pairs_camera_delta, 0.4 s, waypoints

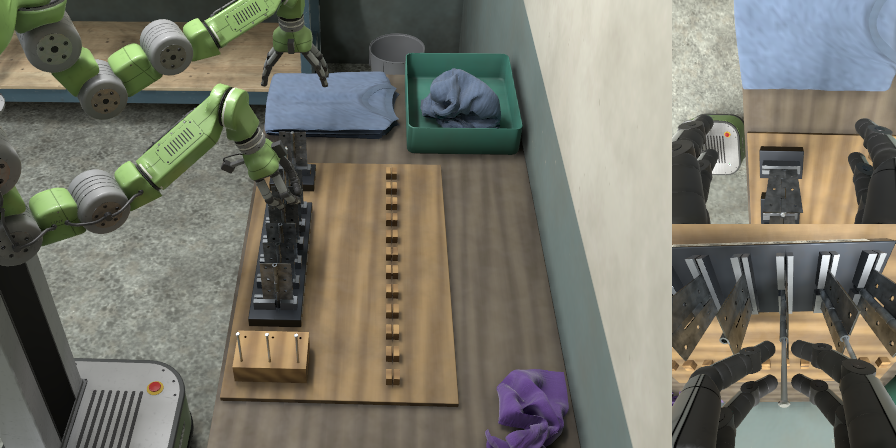R -101 -58 1813, 44 68 59, 5 -67 74, 14, tips 18 -15 147, 18 15 147, -18 15 147, -18 -14 146. L -101 -360 2095, 2 69 73, 100 2 -4, 126, tips 19 74 146, 18 -74 147, -18 -74 146, -18 74 147. Base. Camera 1369, -2 -74 -68

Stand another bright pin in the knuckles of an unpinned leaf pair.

R: position x=-3 y=-60 z=-68 grip=+1 thumb thumb_x=+0 thumb_y=+0 thumb_z=+0 index index_x=+0 index_y=+0 index_z=+0 middle middle_x=+0 middle_y=+0 middle_z=+0 ring ring_x=+0 ring_y=+0 ring_z=+0 | L: rotation rx=+0.0 ry=+0.0 rz=+0.0 thumb thumb_x=+0 thumb_y=+0 thumb_z=+0 index index_x=+0 index_y=+1 index_z=+0 middle middle_x=+0 middle_y=+0 middle_z=+0 ring ring_x=+0 ring_y=+0 ring_z=+0 | base forward=+0 left=+0 turn_left=+0.0
